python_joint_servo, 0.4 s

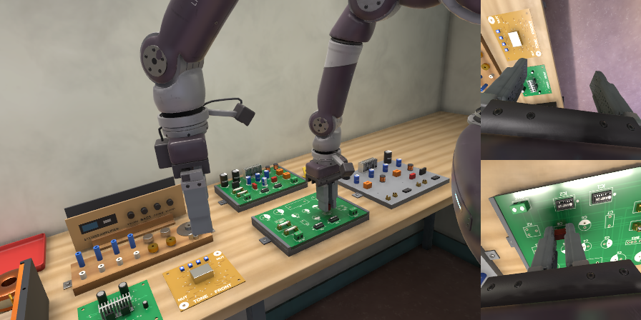R joints 5 27 55 82 0 15 29, 401 -222 37, 0 0 -100, 56 83 0, 17. L joints -1 37 -2 99 0 46 37, 494 178 235, 0 0 -100, -59 81 0, 94. Torso joints 755. Base. Camera 205 538 482, 47 -81 -36, -88 -46 -11
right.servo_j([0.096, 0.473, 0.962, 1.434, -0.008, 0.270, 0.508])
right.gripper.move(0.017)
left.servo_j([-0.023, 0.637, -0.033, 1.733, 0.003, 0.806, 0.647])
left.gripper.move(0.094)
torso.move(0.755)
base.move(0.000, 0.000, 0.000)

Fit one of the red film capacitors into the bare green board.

right.servo_j([0.098, 0.489, 0.962, 1.421, -0.008, 0.265, 0.505])
right.gripper.move(0.000)
